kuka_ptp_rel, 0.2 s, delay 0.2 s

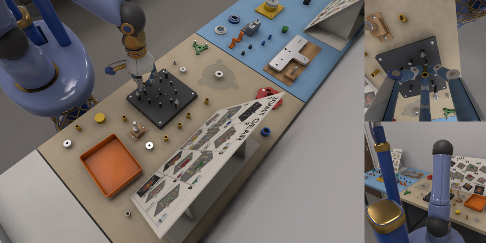R joints -28 21 20 105 -8 55 -94, 365 306 935, -1 0 -100, -83 56 1, 10, tips 0 -14 146, 11 6 146, -11 6 146. Torso joints 480. Base. Camera 810 146 1517, -38 29 -88, 56 83 3

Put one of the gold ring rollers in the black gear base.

PTP_REL {A1 -0.19, A2 0.81, A3 -0.13, A4 0.63, A5 -0.43, A6 -1.37, A7 0.40}
GRIP(0.0)
